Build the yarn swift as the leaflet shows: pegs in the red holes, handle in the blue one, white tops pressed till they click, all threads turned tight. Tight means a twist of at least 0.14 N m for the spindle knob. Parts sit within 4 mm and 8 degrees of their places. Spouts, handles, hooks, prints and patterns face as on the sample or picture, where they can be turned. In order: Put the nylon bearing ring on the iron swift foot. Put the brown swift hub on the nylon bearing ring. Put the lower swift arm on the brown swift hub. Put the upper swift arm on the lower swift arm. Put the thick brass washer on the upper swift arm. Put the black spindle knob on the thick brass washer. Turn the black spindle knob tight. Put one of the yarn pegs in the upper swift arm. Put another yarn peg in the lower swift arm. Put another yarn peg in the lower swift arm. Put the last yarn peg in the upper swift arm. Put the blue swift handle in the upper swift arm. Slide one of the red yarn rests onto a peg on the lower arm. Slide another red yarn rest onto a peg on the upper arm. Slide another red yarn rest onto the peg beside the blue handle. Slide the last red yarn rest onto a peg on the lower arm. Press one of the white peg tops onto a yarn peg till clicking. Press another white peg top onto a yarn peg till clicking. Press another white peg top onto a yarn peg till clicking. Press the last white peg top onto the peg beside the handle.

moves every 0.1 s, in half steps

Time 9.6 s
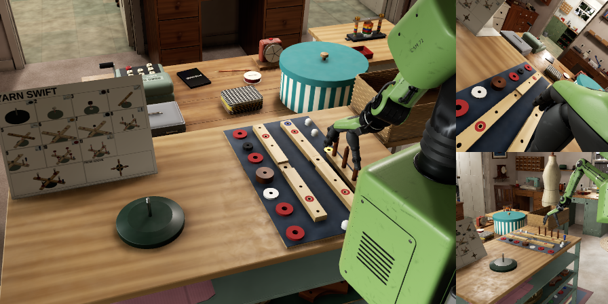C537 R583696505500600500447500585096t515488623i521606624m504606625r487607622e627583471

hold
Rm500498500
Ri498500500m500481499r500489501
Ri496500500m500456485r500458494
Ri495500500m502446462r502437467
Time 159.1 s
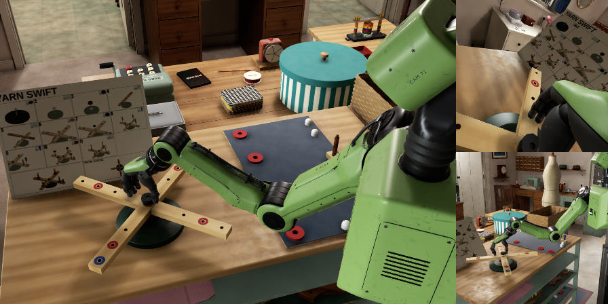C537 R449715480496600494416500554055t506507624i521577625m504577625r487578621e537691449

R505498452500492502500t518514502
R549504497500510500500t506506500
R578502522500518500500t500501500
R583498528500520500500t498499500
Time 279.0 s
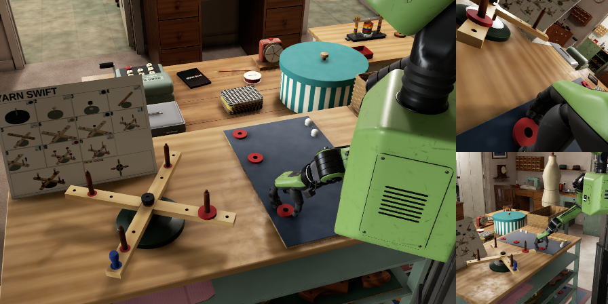C537 R547733492500600500424500565042t514516624i524573625m506572625r490540561e636660476

Rt502510499m500495499r500500497
R497508506
R497500506r500501497
R495488507
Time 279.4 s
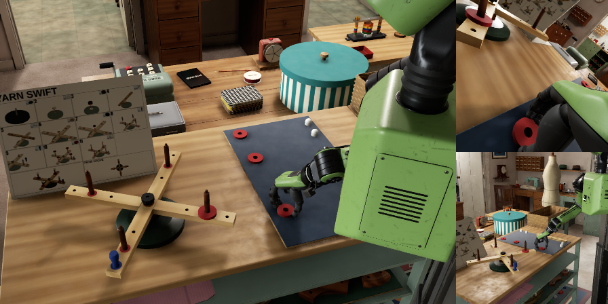C537 R547733492500600500424500565041t515516624i524573625m506572625r490541558e636660476

R480468509504504503500
R462452513505504505500t500510499i499496500r500501499
R437446517509504507500
R416450524513506508500t499508499r500501499
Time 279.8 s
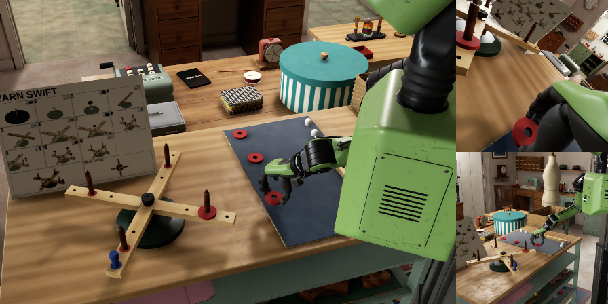C537 R537723496496600505427493568041t515516624i524573626m506572625r490542557e632661480

R407452527511508510500t499507499i500497499m500496499r500501500
R407452529509508509500r500500501
R407452531507508507500
R407452531503510505500
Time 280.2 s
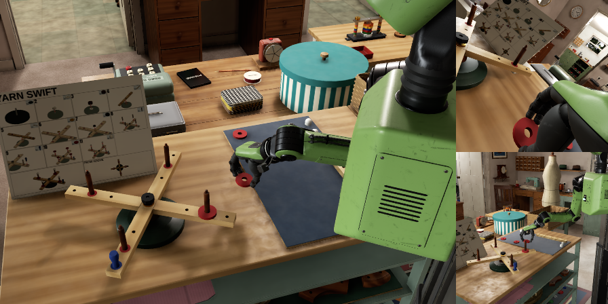C537 R516713502491599512432485572041t514516624i524573625m506572625r490542557e614675475

R407452531502510502500
R406452533500510500500
R406452533496510499500
R408452533494508497500
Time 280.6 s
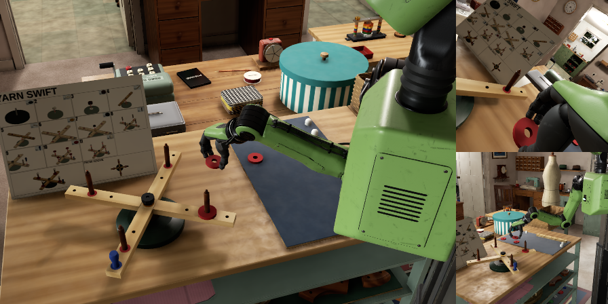C537 R495703509492599510437487577041t514516624i524573625m506572625r490542557e587683474

R408452533493506493500
R406450533491502493500
R404450532491500493500
R409452531491498493500t501509499i499497500m500495499
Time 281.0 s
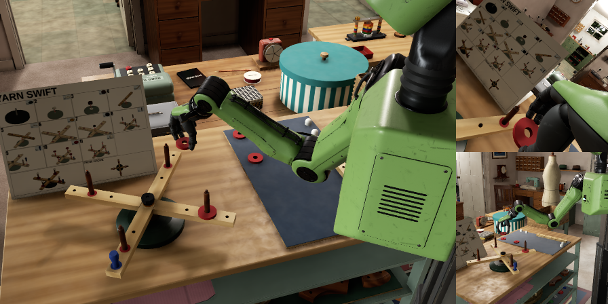C537 R475692516499600503438497578041t514516624i524573625m506572625r490542557e558678475

R421458529493496495500
R438466523496496499500t501510499i499496500r500501499
R466480513
Rt500508499
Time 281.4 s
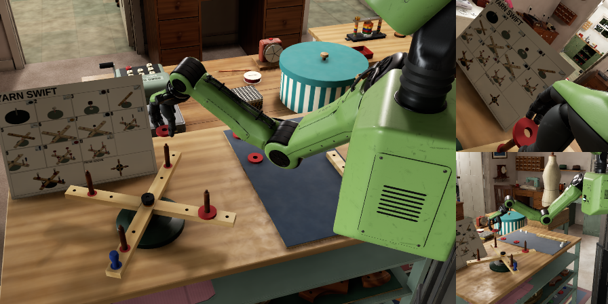C537 R464687520500600500436500577041t514516624i524573626m506572626r490543557e542668477

Rt500507499i500497499
Rr500499501
hold
Rm500496499
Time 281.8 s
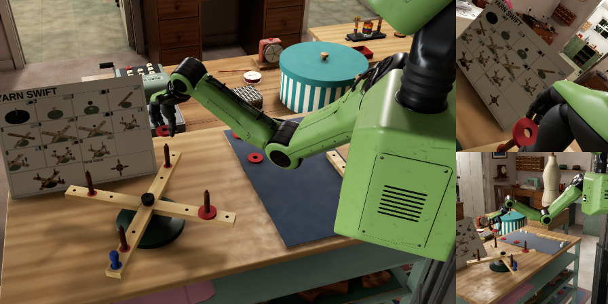C537 R464687520500600500436500577041t514516624i524573625m506572626r490542557e543669477

R500508500500498500500
R500526502502496498500
R499538504502496498500
R497540504502496498500
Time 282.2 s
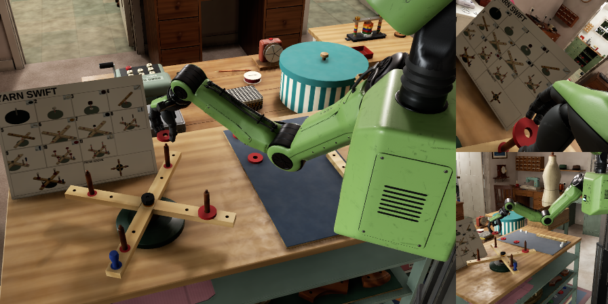C537 R464692520501600501434499575041t514516624i524573625m506572626r490542557e544670476

R498536502502496500500
R498528500502496500500
R500522500
R500520500
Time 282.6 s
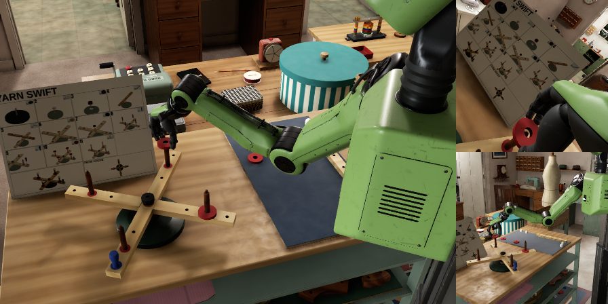C537 R463699521501600502432499574041t514516624i524573625m506572626r490542557e545671475

R500526500
R500534500500498500500
R500538500
R500542500500498500500
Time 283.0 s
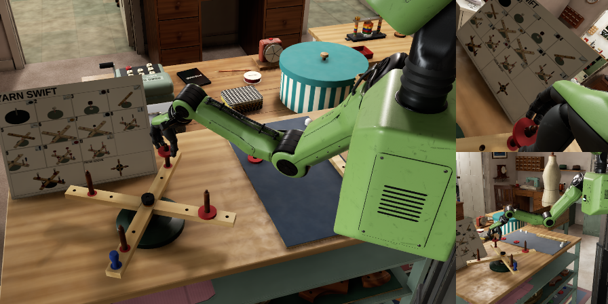C537 R463706521501600502432499573041t514516624i524573625m506572626r490542557e546673474

R500544498500496500500
R500544498
R500540500
R500530500500498500500
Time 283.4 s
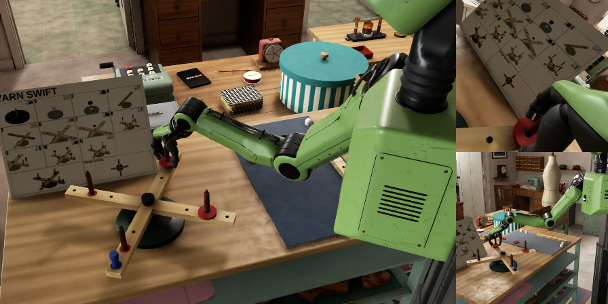C537 R464715521501600501430499572041t514516624i524573625m506572626r490542557e547674473

R500518498
R500508498
hold
hold
Rt499505500i499498500m500497499r500500501
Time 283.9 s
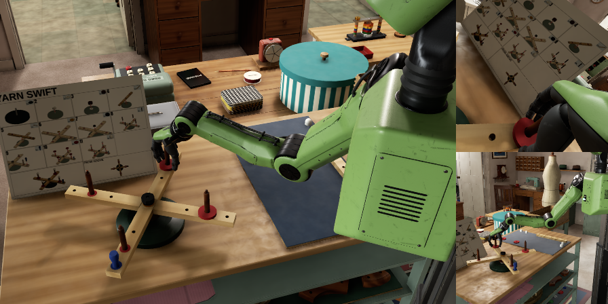C537 R464717520501600502430499571041t514516624i524573625m506572626r490542557e548675472

Rt500502500i500499500m500499500r500500501
Rt500499500i500501500m500501500r500500499
Rt500498500i500502500m500502500r500500499
Rt500497500i500504500m500503500
Rt500496500i500505500m500504500
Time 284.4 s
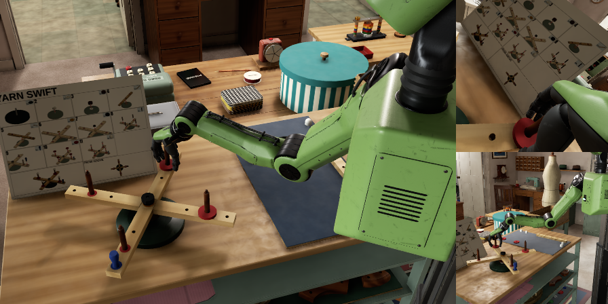C537 R464717520501600502430499571046t513513624i524575626m506574626r490542557e548675472

Rt501499500i500505500m500506500r500499504
Rt501501500r500499505
R500496500t501502500r500498506
R500476500r500499505
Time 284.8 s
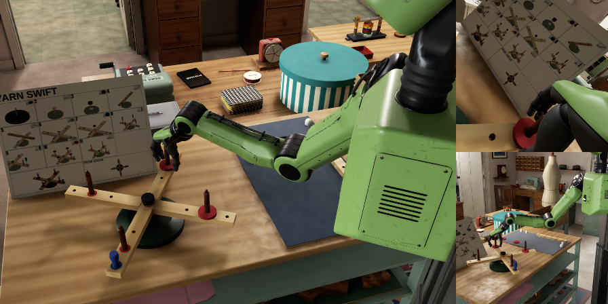C537 R464717520501600502430500571052t514512624i524580626m506580626r490541562e548675472

R500452500500502500500t501501500
R500440500500504500500
R500438500500504500500
R500438500500504500500
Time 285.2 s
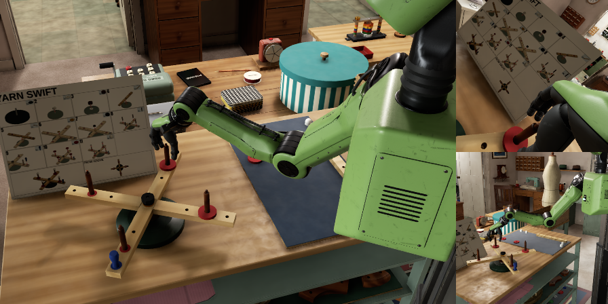C537 R464705520501600502431499573052t515513624i524580626m506580626r490540566e547673474

R502442502500506500500t500499500i500501500m500501500
R515456508498510500500
R530474515496518497500i500501500
R549502523494526497500
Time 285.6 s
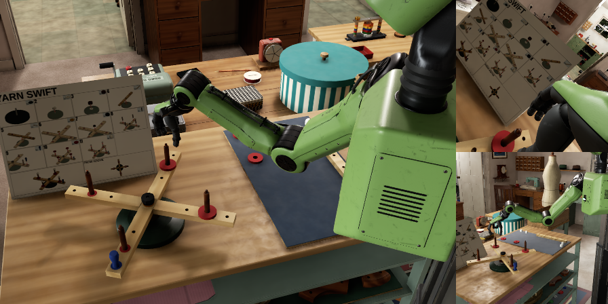C537 R467695522501600500438501578053t515513624i524581626m506581626r490540566e546671477

R562524529492532497500
R570536533493534495500
R572538535495536495500
R572538535496536497500
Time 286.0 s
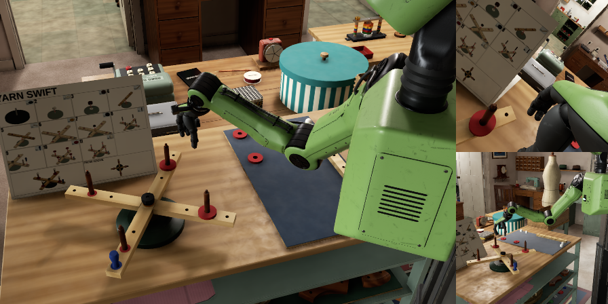C537 R481702529503600495460506591053t515513624i524581626m506581626r490540566e556673481

R572536533498536498500
R572536533499534496500
R572536533499536496500
R572538533500536498500
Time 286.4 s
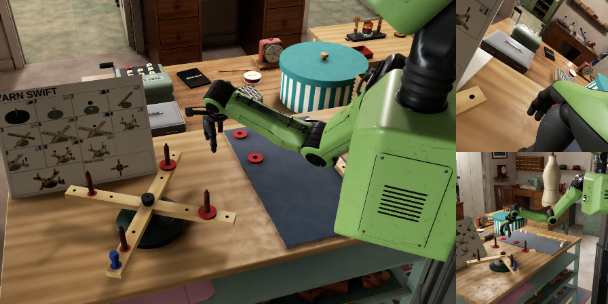C537 R497710536504600492486508599053t515513624i524581626m506581626r490540566e566674485

R574538533502536498500
R576536533504536499500
R574536531506534501500
R574538531506534501500
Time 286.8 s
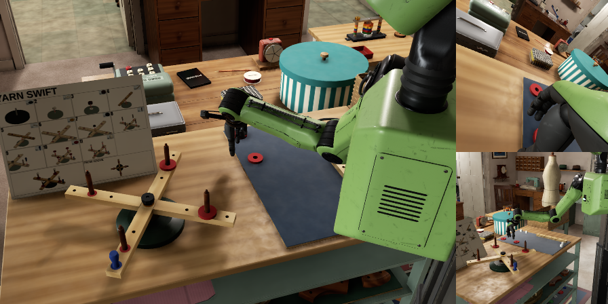C537 R513719543502600495513505599053t515513624i524581626m506581626r490540566e576673487

R574536531506534501500
R567532528508530501500
R555526522506524501500
R530514513504514501500
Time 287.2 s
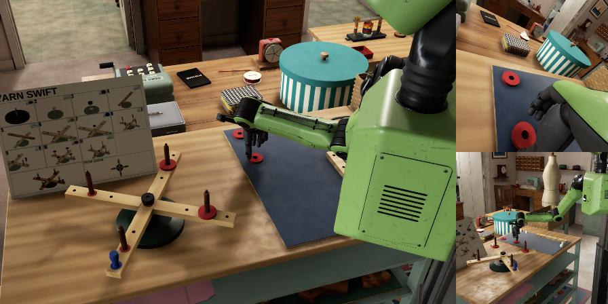C537 R527726549500600499535501594053t515513624i524581626m506581626r490540566e583673489

hold
hold
hold
R502510500500494500500
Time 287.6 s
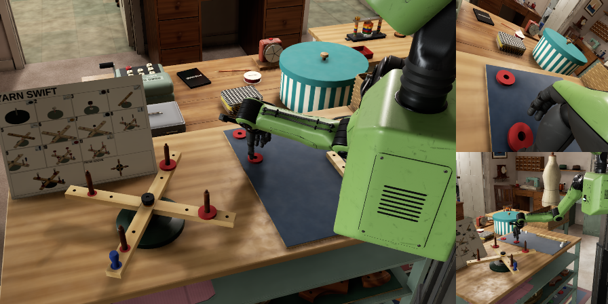C537 R528726550500600500537500593053t515513624i524581626m506581626r490540566e584672489

R502522498500488500500
R502530498500484500500
R500528500500482500500
R500524500500484500500
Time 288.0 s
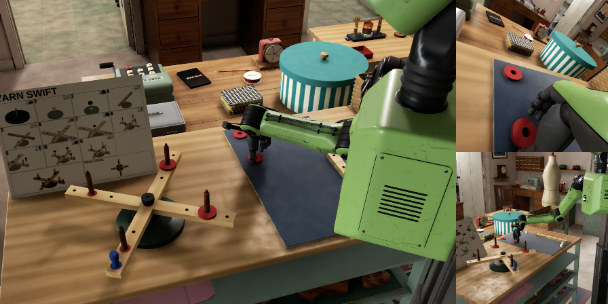C537 R529732550500600500527500596053t515513624i524581626m506581626r490540566e586674488

R498518500500488500500
hold
Rt500504500i500496500m500496500
Rt499512500i500488500m500488500
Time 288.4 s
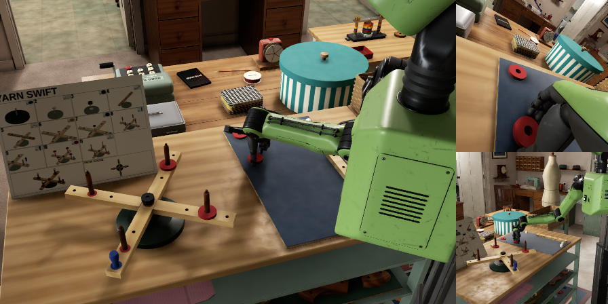C537 R529733550500600500521500598053t515513624i524581626m506581625r490540566e586674487

hold
Ri500494500m500493500
R504510501t502502499m500499499
Rt502506499i500496499m500496499r500500499
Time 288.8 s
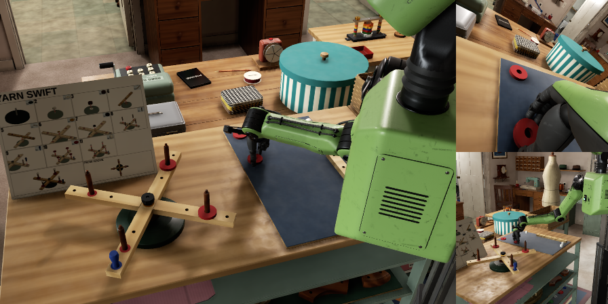C537 R528733550500600500521500598043t514516625i524573626m506574626r490540566e586674487

Rt502509499i499494499m500494499r500500497
Rt502510499m500495499
Rt502511499r500500497
Rr500500497
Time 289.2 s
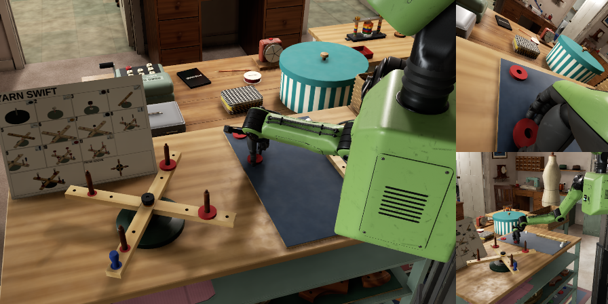C537 R528733550500600500521500598042t514515624i524573626m506572625r490540562e586674487

hold
R504508501r500500497
R504502501498506500500
R502492498498510500500r500501497
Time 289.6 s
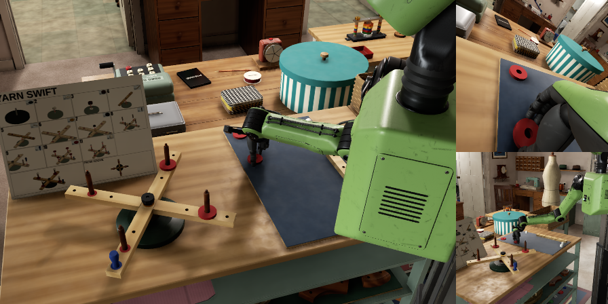C537 R528733550500600500522500597042t514516624i524572626m506572625r490540559e586674487

R499476496498514498500
R491460491498512498500
R474456472497496495500m500495499r500501499
R458458453493478493500
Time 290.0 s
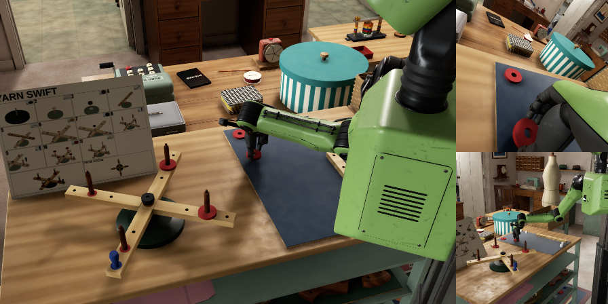C537 R526726547502600498527501596042t515516625i524572626m506572625r490542557e584673488

R451460446493470493500
R449462446493468495500
R450462444493466495500
R450462444494466497500
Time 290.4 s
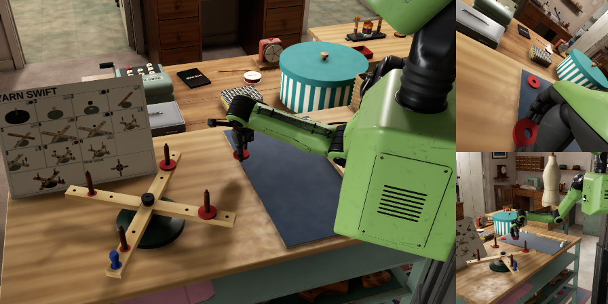C537 R515718535507600494503506600041t515516625i524572626m506572625r490542556e580676485

R450464444494466499500
R450464442496466499500
R452462442496466499500t499510499i500495499r500501499
R452462442498466502500
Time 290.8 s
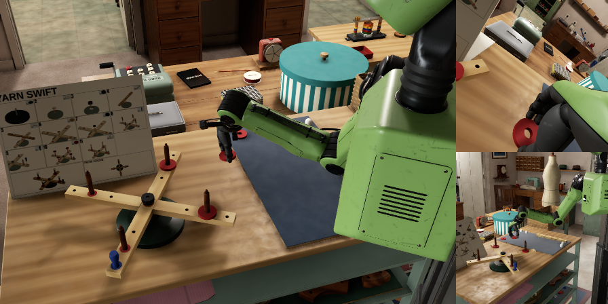C537 R505709523510599493477509597041t515516625i524572626m506572625r490542556e575678481

R450462442497466504500
R452462442497466504500
R452462442499466504500
R452464442499466506500
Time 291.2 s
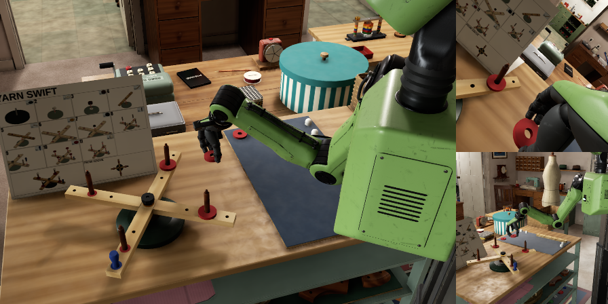C537 R495701510509599495453509588041t513516625i524572625m506572625r490543555e568680475

R452462442501466506500
R452462440501466506500
R454462441503468508500t502510499
R454462441503468508500
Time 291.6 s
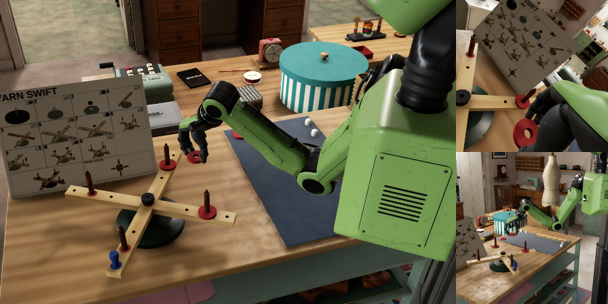C537 R484692498504600498432504573041t514516625i524572625m506572625r490543555e560682468

R459466448503472508500
R466472459503478507500
R481486475501486504500
hold
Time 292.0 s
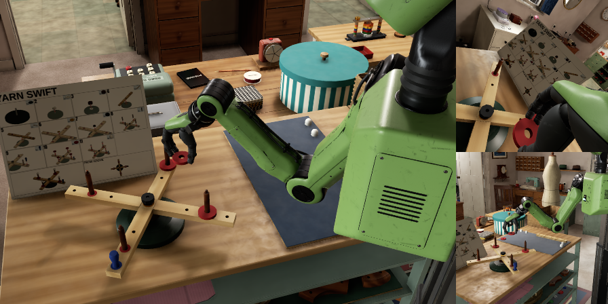C537 R477687489500600500420500560041t514515625i524572625m506572625r490543555e554682462

hold
R500500500
B500500501
B500500509
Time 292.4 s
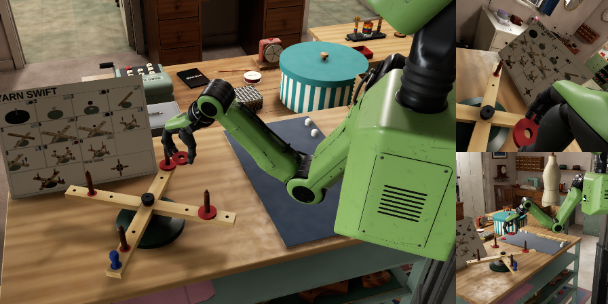C537 R477687489500600500420500560041t514515625i524572625m506572625r490543555e554682462

B500500524
B500500541
R496500497 B500500554
B500500563
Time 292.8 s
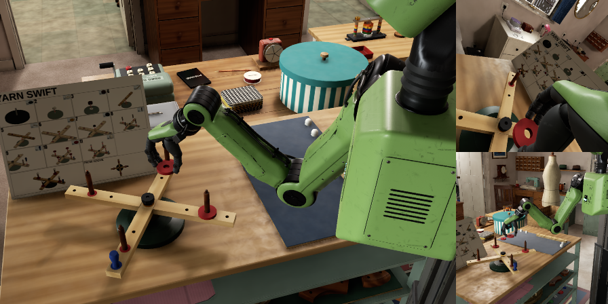C537 R467687477500600500414500551041t514515625i524572625m506572625r490543555e546682458

B500500567
B500500566
B500500561
B500500551
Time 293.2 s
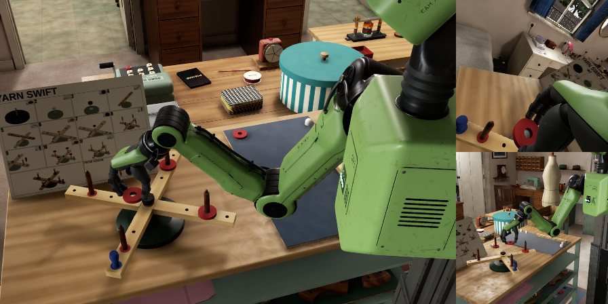C537 R452687451500600500406500533041t514515625i524572625m506572625r490543555e533682448

B500500537
B500500520
R502500502
hold
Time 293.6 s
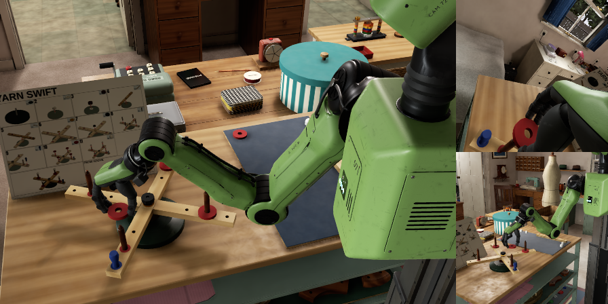C537 R447687441500600500403500526041t514515625i524572625m506572625r490543555e529682445

hold
hold
R500500498
Rt500511498
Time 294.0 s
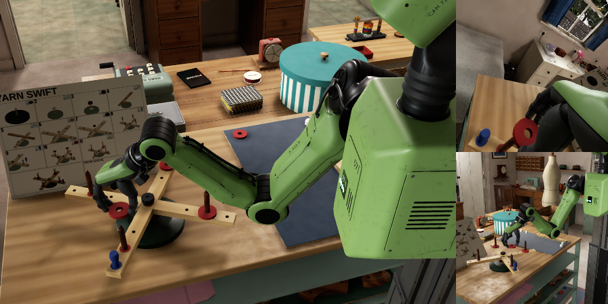C537 R448687442500600500403500526041t514515625i524572625m506572625r490543555e529682445

hold
hold
R498518500500498500500
R494534499
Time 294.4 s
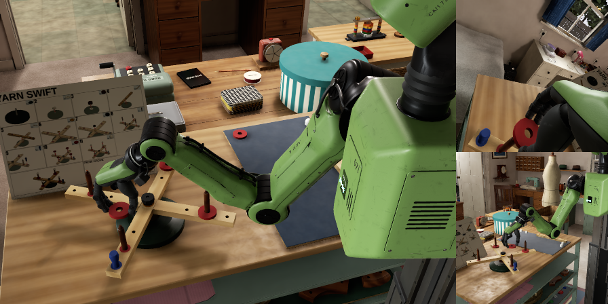C537 R447688442500600500403499526041t514516624i524572626m506572625r490543555e530683445

R494540497500496498500
R496540497
R498532500500498500500
R500524500
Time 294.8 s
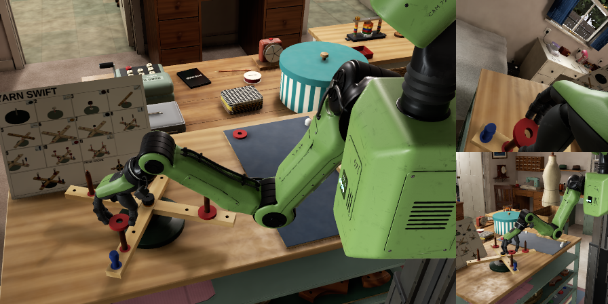C537 R447696441501600500403500524041t514516624i524572626m506572625r490543555e533684444

R500522500
R500522500
R500528500500498500500
R502536500
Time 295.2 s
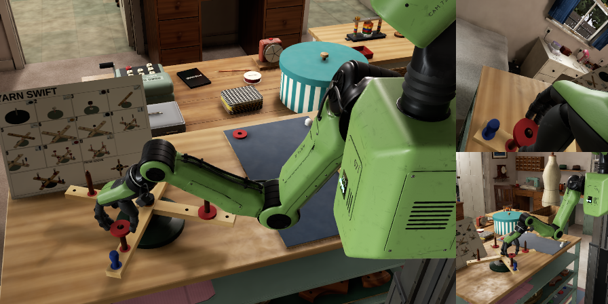C537 R447702441500600500403500523041t514516624i524572626m506572625r490543555e536685444

R502542502500498500500
R500542502
R500544500500498500500
R502544500
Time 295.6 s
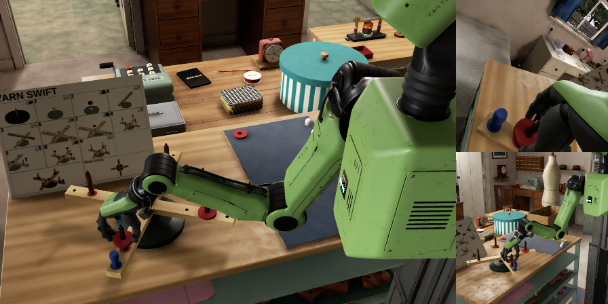C537 R447711442501600500402501522041t514516624i524572626m506572625r490543555e539687444

R502536500
R500524500
R500512500
hold
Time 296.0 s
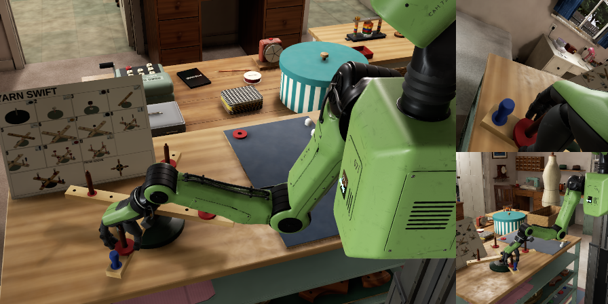C537 R447717442501600500402501521041t514516624i524572626m506572626r490543555e541687443

R500500500
Rt501510499i499495499
Rt501507500i499496500m500496499
Rt500503500i500499500m500499500
Rt500499500i500501500m500501500
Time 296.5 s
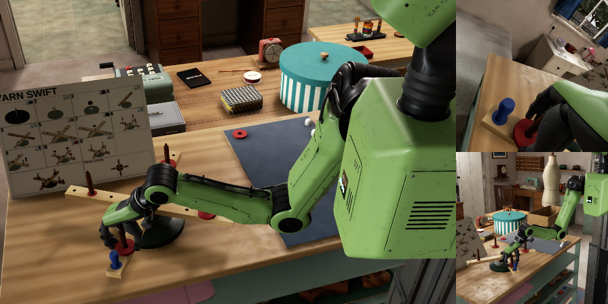C537 R447717442501600500402501521042t514515624i524572626m506572626r490543555e541687443

Rt500498500i500502500m500502500
Rt500497500i500503500m500503500
Rt500496500i500504500m500504500
Rt500498500i500506500m500506500r500498505
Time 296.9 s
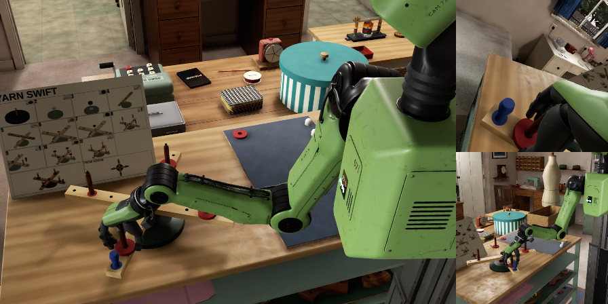C537 R447717442501600500402501521049t514512624i524576626m506576626r490543555e541687443

Rt501501500r500499505
Rr500499505
Rt501502500r500499506
R500496500
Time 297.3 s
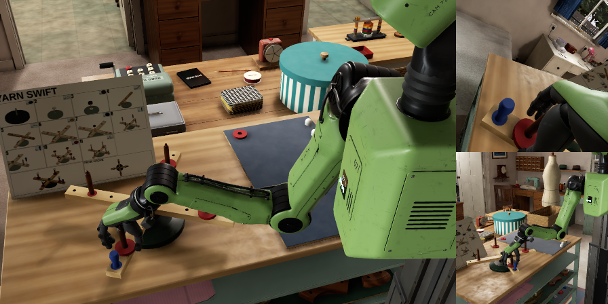C537 R447717442501600500402501521053t515513624i524580626m506580626r490541562e541687443

R500476500r500499504
R500454500
R500444500500502500500
R500442500
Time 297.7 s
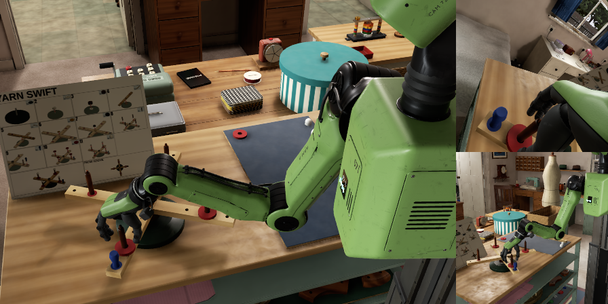C537 R447709442500600501402500522052t515513624i524580626m506580626r490540566e539686444

R500440500500504500500
R500442502t500499500i500501500m500501500
R500446516502508498500
R503454535503514494500
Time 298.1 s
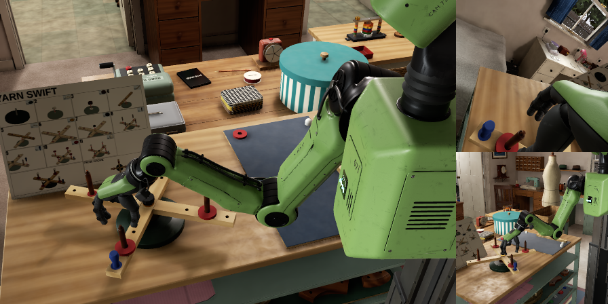C537 R447696443501600501403500526053t515513624i524581626m506581626r490540566e533684446

R503472563505522493500
R503488589507528491500
R504496600508532489500
R504498598508532489500
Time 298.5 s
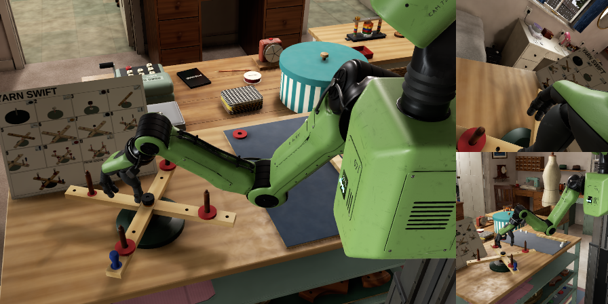C537 R448692461508600505411505545054t515512624i524581626m506581626r490540566e529679457

R504498594506532489500
R507498592505534491500
R505496590505534493500
R507498590505534493500
